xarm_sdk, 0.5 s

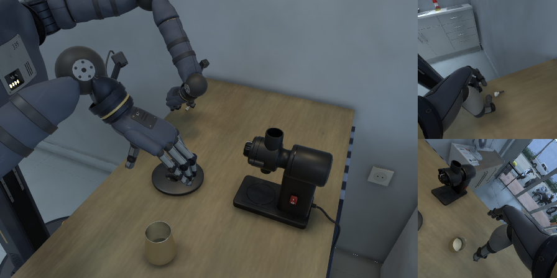R 569 -252 287, 0 0 -100, 100 0 0, 96, tips 15 -12 123, 21 106 124, 4 106 125, -13 107 122, -28 104 102. L 469 352 38, 12 47 -87, 97 -26 0, 13, tips 18 -27 106, 17 -67 108, 6 -43 74, -10 -40 66, -21 -39 59. Base. Camera 730 -697 717, -12 78 -61, 99 17 1
right.set_servo_cartesian([569.2, -252.2, 286.7, -180.0, 0.0, 90.0])
right.set_gripper_position(850)
right.move_thumb(14.9, -12.1, 123.1)
right.move_index(21.1, 105.7, 124.2)
right.move_middle(4.0, 106.3, 125.3)
right.move_ring(-12.5, 106.7, 121.6)
right.move_little(-28.1, 104.4, 102.2)
left.set_servo_cartesian([468.9, 351.9, 37.8, -179.7, -29.0, 75.0])
left.set_gripper_position(113)
left.move_thumb(17.5, -27.4, 106.4)
left.move_index(17.5, -66.7, 107.5)
left.move_middle(6.1, -43.4, 74.2)
left.move_ring(-9.6, -39.9, 66.0)
left.move_little(-21.0, -38.6, 59.1)
base.move(0.0, 0.0, 0.0)

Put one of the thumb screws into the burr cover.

right.set_servo_cartesian([568.4, -252.6, 286.6, -180.0, 0.0, 90.0])
left.set_servo_cartesian([470.2, 353.2, 34.8, -180.0, -30.1, 75.1])
left.set_gripper_position(111)
left.move_thumb(17.6, -27.3, 105.7)
left.move_index(17.4, -66.8, 107.6)
left.move_middle(5.8, -43.6, 74.6)
left.move_ring(-9.7, -39.9, 66.1)
left.move_little(-20.6, -38.8, 58.4)
base.move(0.2, 0.0, 0.0)
